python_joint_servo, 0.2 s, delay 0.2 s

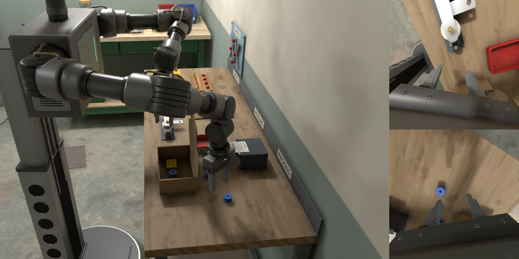R joints 92 23 -120 82 -63 3 14, 579 -240 952, 3 -4 -100, -70 -71 1, 56. L joints 92 18 -117 127 -68 -14 82, 369 152 966, -1 0 -100, 92 -40 -1, 56. Torso joints 861. Base. Camera 485 -1197 1742, 1 86 -52, 100 0 1
right.servo_j([1.608, 0.405, -2.088, 1.435, -1.092, 0.057, 0.250])
right.gripper.move(0.056)
left.servo_j([1.602, 0.322, -2.044, 2.223, -1.179, -0.244, 1.433])
left.gripper.move(0.056)
torso.move(0.861)
base.move(0.000, 0.000, 0.000)

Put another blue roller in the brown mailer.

right.servo_j([1.489, 0.254, -2.111, 1.076, -1.032, 0.182, 0.114])
left.servo_j([1.602, 0.319, -2.044, 2.225, -1.179, -0.245, 1.438])
